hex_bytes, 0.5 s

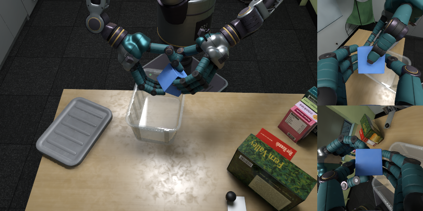R 27 810 711, 77 54 -34, -63 71 -31, 82, tips 0 -60 231, 37 50 235, 0 50 235, -37 50 235. L 66 806 713, -78 51 -36, -37 9 92, 84, tips 0 61 233, 37 -52 235, 0 -51 235, -37 -51 235. Camera 1177, -1 82 58, 100 2 0

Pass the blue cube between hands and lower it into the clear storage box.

8017FF8028007FF7FF9128006808448008EE8258008E28248008E28237FB7FF8008018007FFAB48007027B88008D27D38008B57D68008B57D6
